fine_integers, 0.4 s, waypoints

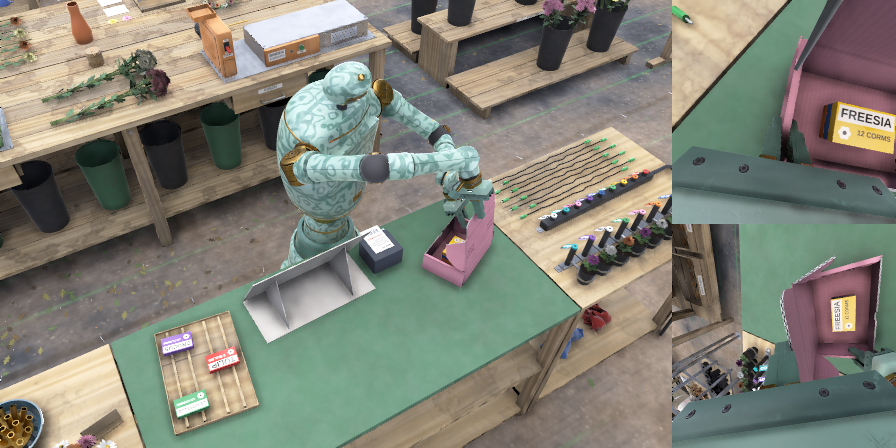R 637 -20 283, 42 -2 -91, -91 1 -42, 0. L 549 129 55, 49 -1 -87, -2 -100 0, 9. Base. Camera 991 -1346 1632, -39 56 -73, 83 56 -1
63652,-1964,28294,-19671,20028,-4517,0,54851,12898,5538,30343,-297,7970,879,0,0,0

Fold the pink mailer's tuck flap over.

59450,-1900,28024,-19700,20063,-4474,0,54866,12912,5539,30344,-272,7983,0,5,0,-1
